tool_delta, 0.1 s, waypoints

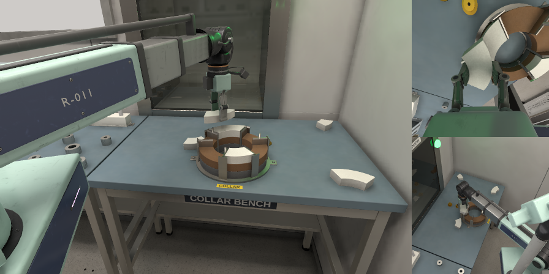R 33 286 740, 1 100 0, 44 0 -90, 45. Base. Camera 1174, -2 45 89, 100 4 0

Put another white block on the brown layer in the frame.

R464549500500500573488 B500500500
